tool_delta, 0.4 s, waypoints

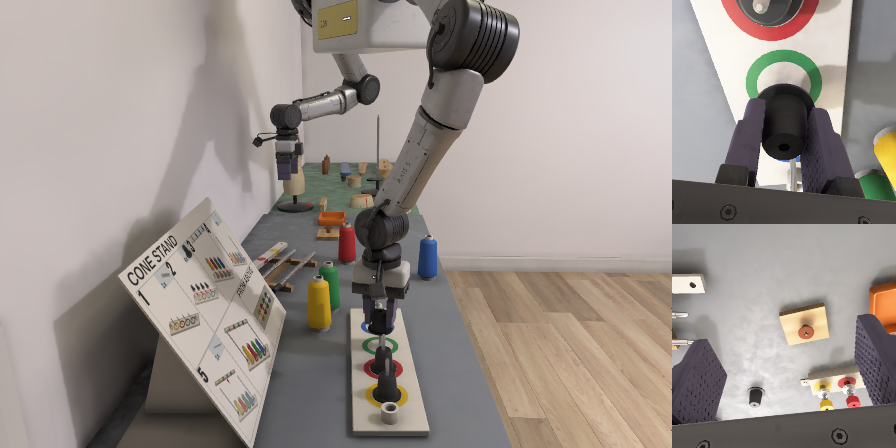R -152 286 1527, 0 100 0, 14 0 99, 94. L 77 423 826, 0 100 0, -95 0 32, 29. Base. Camera 497, 0 29 96, 100 1 0

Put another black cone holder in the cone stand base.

R500500500500500499500 L500500532500501500495 B500500500
